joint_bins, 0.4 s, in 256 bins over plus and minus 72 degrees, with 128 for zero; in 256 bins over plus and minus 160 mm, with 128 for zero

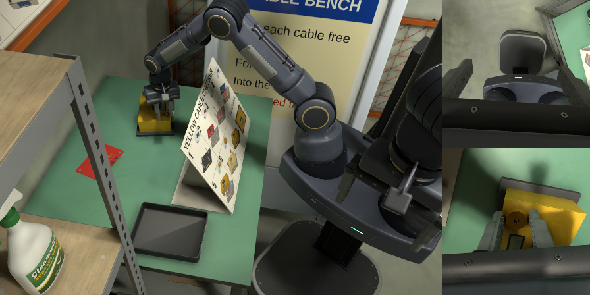R joints 56 33 -23 83 9 47 -140, 208 -666 83, -1 0 -100, 88 -48 -1, 32. L joints -32 25 3 54 -19 111 30, 437 90 510, 0 0 -100, 0 -100 0, 110. Torso joints 576. Base. Camera 828 98 987, -52 -42 -74, -66 75 4

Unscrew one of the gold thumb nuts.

115 133 107 128 146 131 199 74 128 128 128 128 128 128 128 255 129 128 128 128
